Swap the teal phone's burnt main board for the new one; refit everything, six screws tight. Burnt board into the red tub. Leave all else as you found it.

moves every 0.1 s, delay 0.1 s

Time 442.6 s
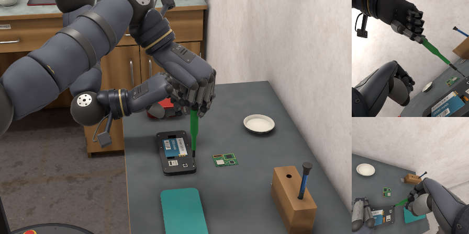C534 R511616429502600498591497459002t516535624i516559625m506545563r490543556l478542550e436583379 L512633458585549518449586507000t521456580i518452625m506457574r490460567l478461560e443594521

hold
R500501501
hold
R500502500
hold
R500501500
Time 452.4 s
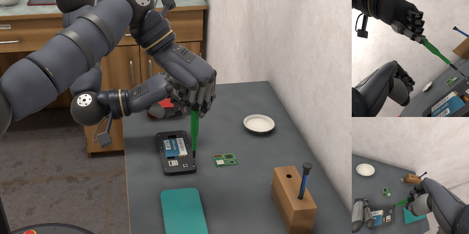C534 R512616429502600497591497459002t516535624i516559625m506545563r490543556l478542550e435585381 L512633458585549518449586507000t521456580i518452625m506457574r490460567l478461560e443594521

R500501500t505526489
R500502501
hold
R499502500
hold
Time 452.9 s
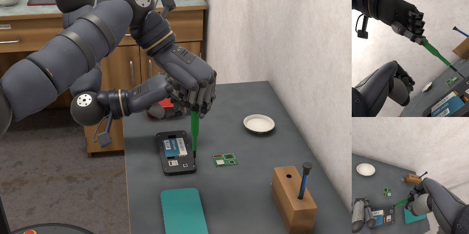C534 R512617429502600497591497459002t517535624i516558625m506545563r490543556l478542550e435585381 L512633458585549518449586507000t521456580i518452625m506457574r490460567l478461560e443594521

hold
R500500500
hold
hold
R500498500
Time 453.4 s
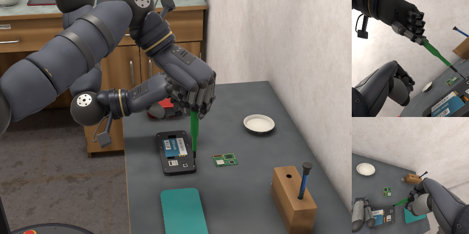C534 R511617429502600497591497459002t518534624i516558625m506545563r490543556l478542550e434585381 L512633458585549518449586507000t521456580i518452625m506457574r490460567l478461560e443594522

R500497500
R499497499t502526489
R498499498
hold
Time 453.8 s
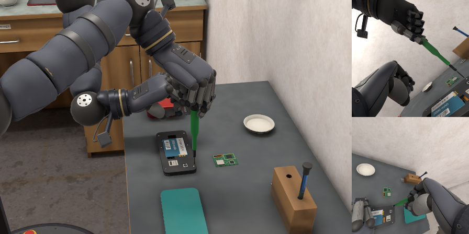C534 R511616429502600497591497459002t518534624i516558625m506545563r490543556l478542550e434585381 L512633458585549518449586507000t521456580i518452625m506457574r490460567l478461560e443594522

R500501500
hold
hold
hold
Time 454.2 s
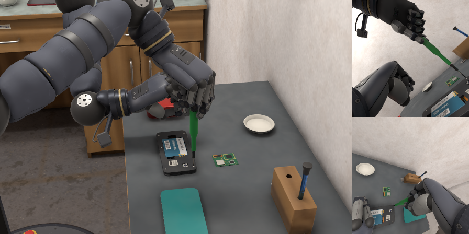C534 R511616429502600497591497459002t517534624i516558625m506545563r490543556l478542550e434585381 L512633458585549518449586507000t521456580i518452625m506457574r490460567l478461560e443594522

hold
R500500501
R500501501
R500502501t501526489
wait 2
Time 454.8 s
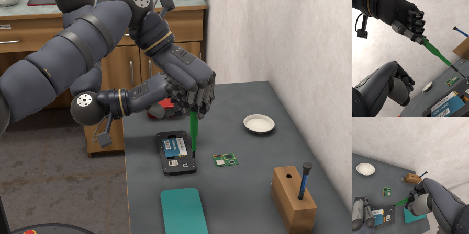C534 R511617429502600497591497459002t517535624i516558625m506545563r490543556l478542550e434585381 L512633458585549518449586507000t521456580i518452625m506457574r490460567l478461560e443594522

hold
R500499499
R500497499
R500498500
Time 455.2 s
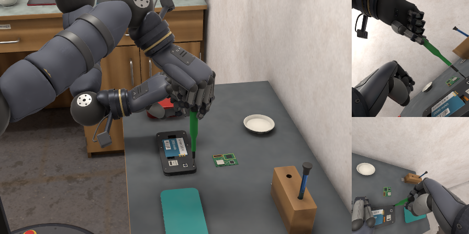C534 R511617429502600497591497459002t517535624i516558625m506545563r490543556l478542550e434585381 L512633458585549518449586507000t521456580i518452625m506457574r490460567l478461560e443594522

R500500501
R500502501
hold
R500501500
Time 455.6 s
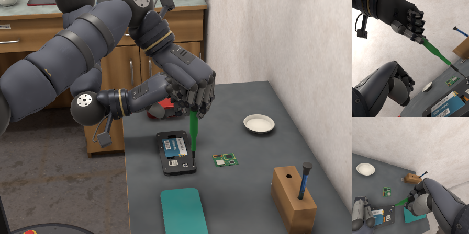C534 R511617429502600497591497459002t517535624i516558625m506545563r490543556l478542550e434585381 L512633458585549518449586507000t521456580i518452625m506457574r490460567l478461560e443594522

hold
hold
R500499500
R500498500
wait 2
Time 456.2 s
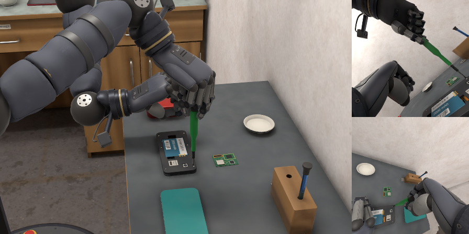C534 R511617429502600497591497459002t517535624i516558625m506545563r490543556l478542550e434585381 L512633458585549518449586507000t521456580i518452625m506457574r490460567l478461560e443594522

R500501500
R500502500
hold
hold
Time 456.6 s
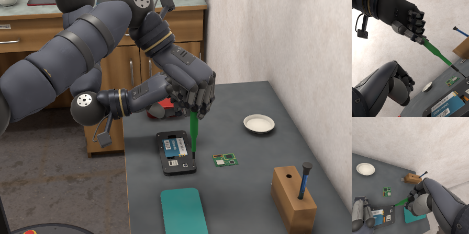C534 R511617429502600497591497459002t517535624i516558625m506545563r490543556l478542550e434585381 L512633458585549518449586507000t521456580i518452625m506457574r490460567l478461560e443594522

hold
R500499500
R500497500
R501498500
hold
R500502500
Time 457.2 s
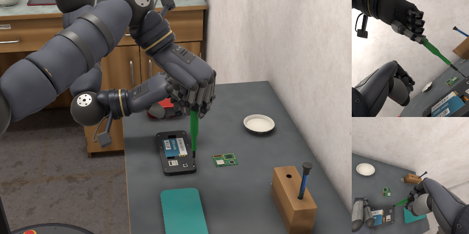C534 R511616429502600497591497459002t517535624i516558625m506545563r490543556l478542550e434585381 L512633458585549518449586507000t521456580i518452625m506457574r490460567l478461560e443594522

hold
hold
Rt501526489
hold
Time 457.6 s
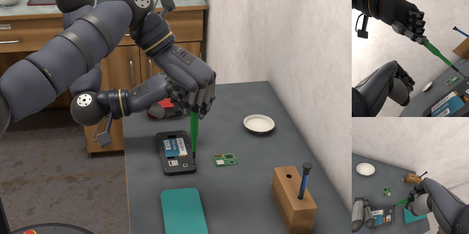C534 R511617429502600497591497459002t517535624i516558625m506545563r490543556l478542550e434585381 L512633458585549518449586507000t521456580i518452625m506457574r490460567l478461560e443594522

hold
R500501501
R500502501
R499503500
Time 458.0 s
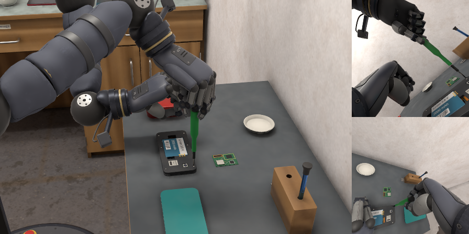C534 R511617429502600497591497459002t516535624i516559625m506545563r490543556l478542550e434585381 L512633458585549518449586507000t521456580i518452625m506457574r490460567l478461560e443594522

R499503500500499500500
R499503500500492500500
R500503500500484501500
R500503499500475501500
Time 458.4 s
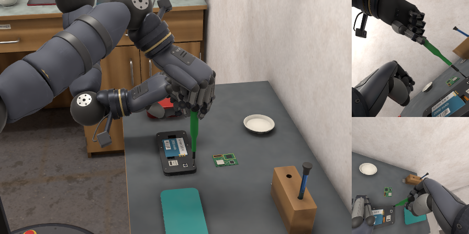C534 R511617429503600498594496466002t515535624i516559625m506545563r490543556l478542550e433584380 L512633458585549518449586507000t521456580i518452625m506457574r490460567l478461560e443594521

R500503499500468500500e495479467
R500503499500464500500
R500503499501463501500
R500503499501463501500
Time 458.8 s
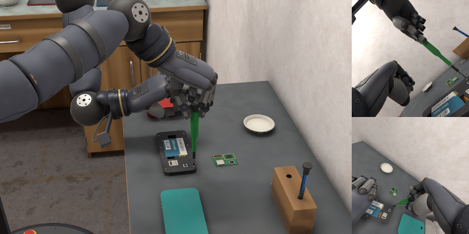C534 R512617429504600498599497512002t515535624i516559625m506545563r490543556l478542550e432576368 L512633458585549518449586507000t521456580i518452625m506457574r490460567l478461560e443594521

R500503499500463501500
R500503500500463501500
R500503500501464500500
R500503499501464500500
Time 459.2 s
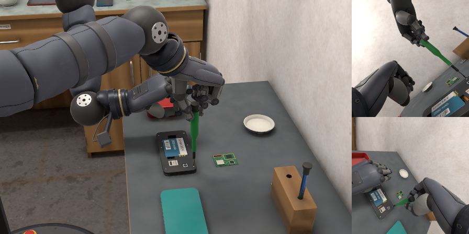C534 R512617429503600500575497566002t515535624i516559625m506545563r490543556l478542550e436563357 L512633458585549518449586507000t521456580i518452625m506457574r490460567l478461560e443594521

R500504499500464501500
R501503499500463501500
R500503500500463501500
R500503501501463500500
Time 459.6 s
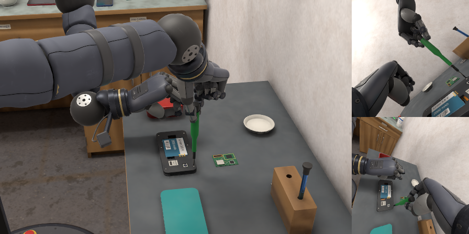C534 R512617429502600502531498595002t515535624i516559625m506545563r490543556l478542550e443558359 L512633458585549518449586507000t521456580i518452625m506457574r490460567l478461560e443594521

R500503501501463500500
R500503500500463501500
R500503500500463501500
R500503501500463500500
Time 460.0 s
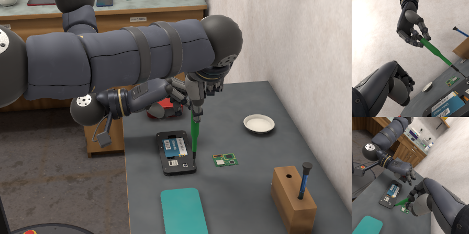C534 R512617429501600503484497599002t515535624i516559625m506545563r490543556l478542550e451559364 L512633458585549518449586507000t521456580i518452625m506457574r490460567l478461560e443594521

R500503501500463500500
R500503501499463500500
R499503501499463501500
R499503501499463501500e524491528
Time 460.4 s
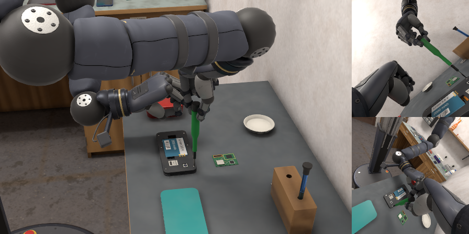C534 R512617430499600503431497572002t515535624i516559625m506545563r490543556l478542550e465557378 L512633458585549518449586507000t521456580i518452625m506457574r490460567l478461560e443594521

R500503500500463500500
R500503500500463500500t504526489
R499503501499463500500
R499503501499463500500e516488523
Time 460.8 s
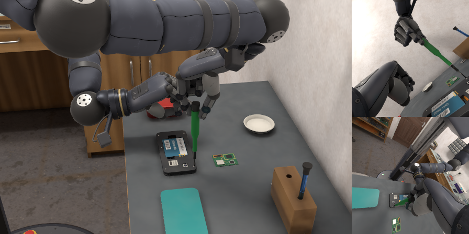C534 R512617430498600503406497533002t515535624i516559625m506545563r490543556l478542550e471554386 L512633458585549518449586507000t521456580i518452625m506457574r490460567l478461560e443594522

R499503500499465501500e514484519
R500502500499471501500e511485515
R500502500500479500500e508489509
R500503500500488500500
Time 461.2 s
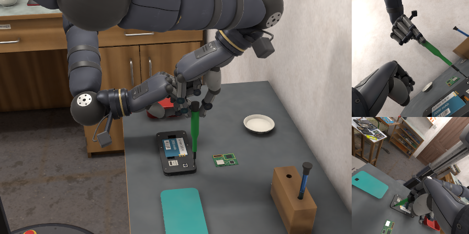C534 R512617430497600501401497488002t515535624i516559625m506545563r490543556l478542550e477549394 L512633458585549518449586507000t521456580i518452625m506457574r490460567l478461560e443594521

hold
hold
hold
R500501500
R500500500
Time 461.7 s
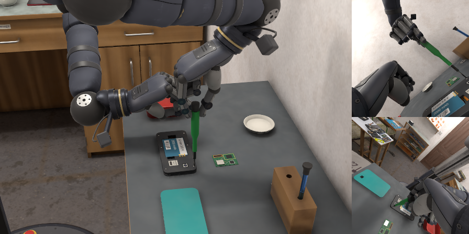C534 R512617430497600500402497481002t515535624i516559625m506545563r490543556l478542550e478547395 L512633458585549518449586507000t521456580i518452625m506457574r490460567l478461560e443594521

R500499500
R500497500500502500500
R499496500501511500500
R499497499501524500500
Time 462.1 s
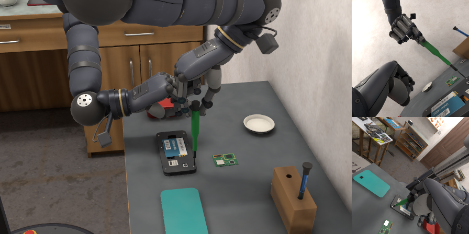C534 R512616430497600501401497484002t515535624i516559625m506545563r490543556l478542550e478547394 L512633458585549518449586507000t521456580i518452625m506457574r490460567l478461560e443594522

R499499499500539500500e489504477
R500500499500550499500
R500500499500555499500
R500500499501556500500e471507457
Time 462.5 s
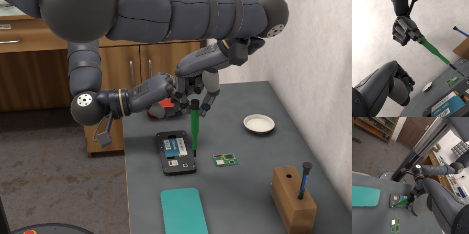C534 R512616430499600502410498544002t515535624i516559625m506545563r490543556l478542550e474549385 L512633458585549518449586507000t521456580i518452625m506457574r490460567l478461560e443594522

R500499500501556500500
R500499500501557500500
R499500500500557500500e460501458
R499500499500555499500
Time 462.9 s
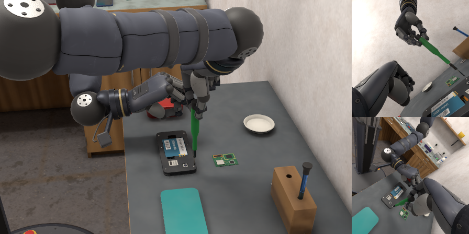C534 R512616430500600502472498596002t515535624i516559625m506545563r490543556l478542550e460552368 L512633458585549518449586507000t521456580i518452625m506457574r490460567l478461560e443594521

R499500500501549499500
R499500500501543499500
R499500501500539499500
R499500502500538500500e479513494
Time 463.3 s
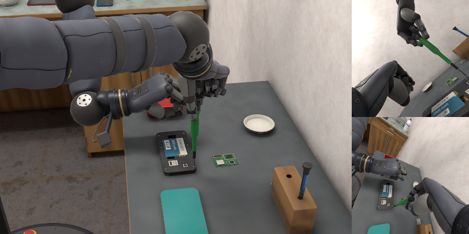C534 R512616429502600501540498591002t515535624i516559625m506545563r490543556l478542550e447550356 L512633458585549518449586507000t521456580i518452625m506457574r490460567l478461560e443594522

R499499502501539500500e475531503
R499500501500541500500e472544512
R500500500500546499500e473553525
R500500499500552499500
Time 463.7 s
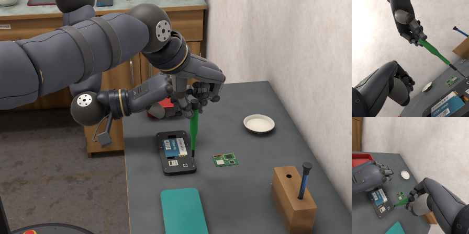C534 R512616430503600500589498546002t515535624i516559625m506545563r490543556l478542550e434567359 L512633458585549518449586507000t521456580i518452625m506457574r490460567l478461560e443594521

R500500499499556500500
R501499500499555500500
R500500501499545500500
R499501501499532501500
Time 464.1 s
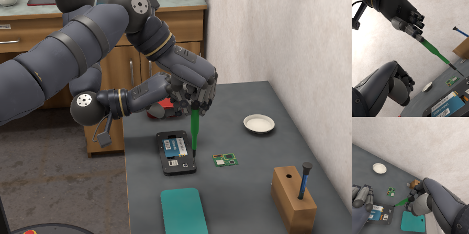C534 R512615429503600499598497479002t515535624i516559625m506545563r490543556l478542550e433580372 L512633458585549518449586507000t521456580i518452625m506457574r490460567l478461560e443594521

R499502500499517501500
hold
hold
hold
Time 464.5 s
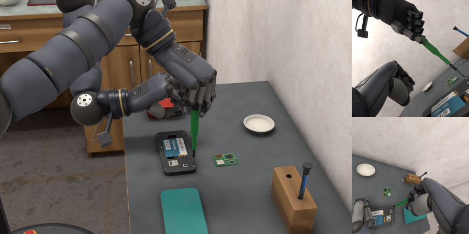C534 R512616429502600498591497459002t515535624i516559625m506545563r490543556l478542550e434585381 L512633458585549518449586507000t521456580i518452625m506457574r490460567l478461560e443594521

R500501500
hold
hold
hold
R500500500
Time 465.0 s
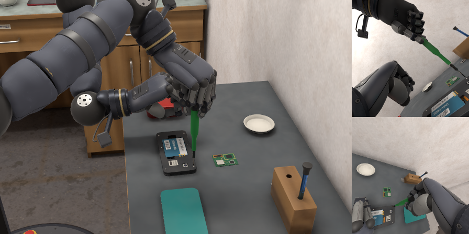C534 R512616429502600497591497459002t515535624i516559625m506545563r490543556l478542550e434585381 L512633458585549518449586507000t521456580i518452625m506457574r490460567l478461560e443594521

R500501501t505526489i505474488
R500502501
R500502500
R500501500
hold
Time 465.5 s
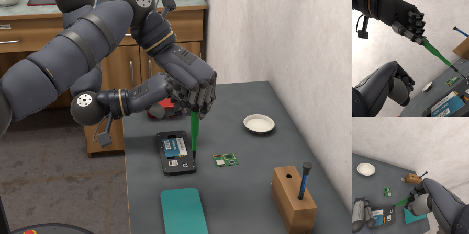C534 R512617429502600497591497459002t517535624i516558625m506545563r490543556l478542550e434585382 L512633458585549518449586507000t521456580i518452625m506457574r490460567l478461560e443594521

hold
R500499500
R500497500
Rt502526489
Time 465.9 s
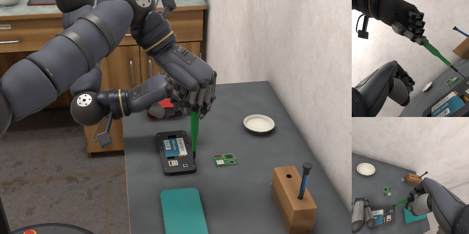C534 R512617429501600497591498459002t517535624i516558625m506545563r490543556l478542550e434585382 L512633458585549518449586507000t521456580i518452625m506457574r490460567l478461560e443594521

hold
hold
hold
R500501500
hold
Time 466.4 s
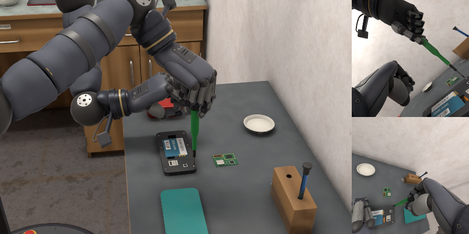C534 R512616429502600497591497459002t517535624i516558625m506545563r490543556l478542550e434585382 L512633458585549518449586507000t521456580i518452625m506457574r490460567l478461560e443594521

hold
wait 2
R499500499
R499501499t501526489
R499502500
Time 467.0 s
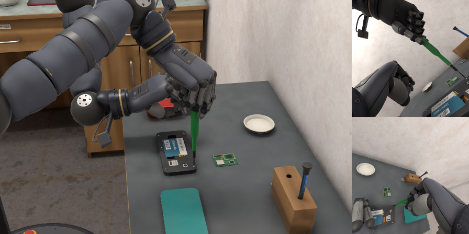C534 R511617429502600497591498459002t517535624i516558625m506545563r490543556l478542550e434585382 L512633458585549518449586507000t521456580i518452625m506457574r490460567l478461560e443594521

hold
hold
hold
R500499500
R500497500
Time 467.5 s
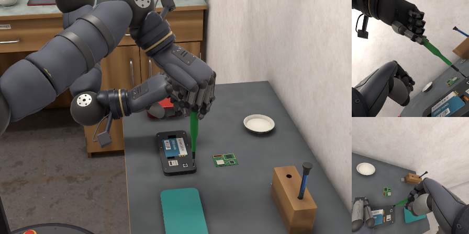C534 R511617429502600497591497459002t517535624i516559625m506545563r490543556l478542550e434585381 L512633458585549518449586507000t521456580i518452625m506457574r490460567l478461560e443594521

R501498500
R501500500
R500502500
R500502500
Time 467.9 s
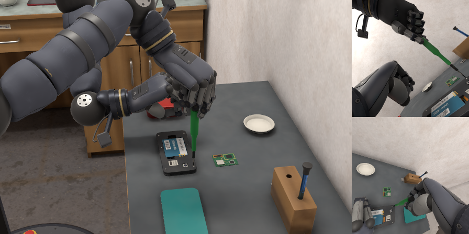C534 R512616429502600497591498459002t517535624i516559625m506545563r490543556l478542550e434585382 L512633458585549518449586507000t521456580i518452625m506457574r490460567l478461560e443594521

hold
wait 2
R500499501
R500497501
R500498500t500526489i505474487
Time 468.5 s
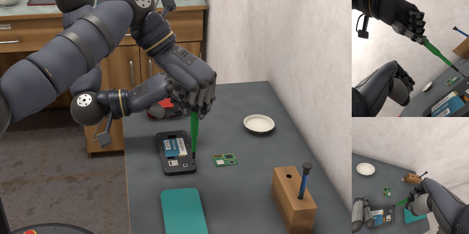C534 R512617429501600497591498459002t517535624i516559625m506545563r490543556l478542550e434585382 L512633458585549518449586507000t521456580i518452625m506457574r490460567l478461560e443594521

R500500500
R500502500
R500502500
hold
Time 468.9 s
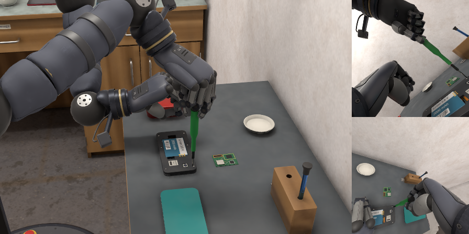C534 R512617429502600497591498459002t514535624i517559625m506545563r490543556l478542550e434585382 L512633458585549518449586507000t521456580i518452625m506457574r490460567l478461560e443594521

Rt505526489
hold
Rt507526489
hold
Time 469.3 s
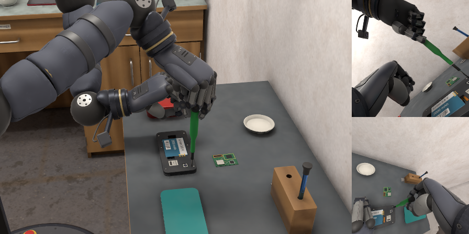C534 R512617429502600497591498459002t512535624i517558625m506545563r490543556l478542550e434585382 L512633458585549518449586507000t521456580i518452625m506457574r490460567l478461560e443594521

hold
R500498500
R501497500
R502497501
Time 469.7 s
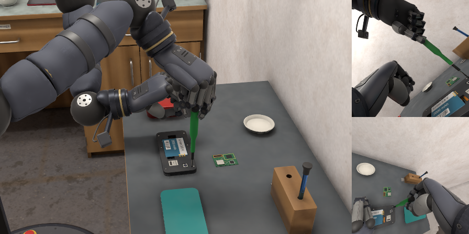C534 R512617429502600497591498459002t513535624i517558625m506545563r490543556l478542550e434585382 L512633458585549518449586507000t521456580i518452625m506457574r490460567l478461560e443594521

R503499502t507526489
R502500502
R501501501
hold
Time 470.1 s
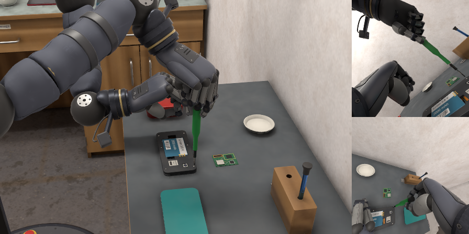C534 R513616429502600497591498459002t514535624i517558625m506545563r490543556l478542550e435585382 L512633458585549518449586507000t521456580i518452625m506457574r490460567l478461560e443594521

hold
hold
R498500500
R496501499
